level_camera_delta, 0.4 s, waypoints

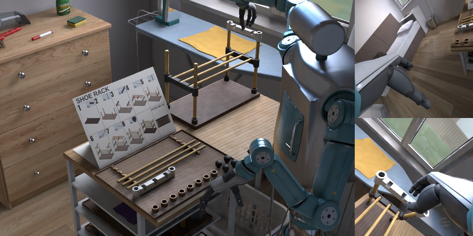R 321 1005 2483, -2 100 2, 71 0 71, 26, tips 15 26 124, 24 68 125, 7 68 125. L 138 1128 1335, 0 100 0, 98 0 17, 96, tips 15 12 123, 21 -106 124, 4 -106 125. Base. Camera 1362, 0 52 85, 100 0 0

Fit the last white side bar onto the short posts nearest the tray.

R452488463500474500501t500499500i500499500m500500500 L500500500 B500500500
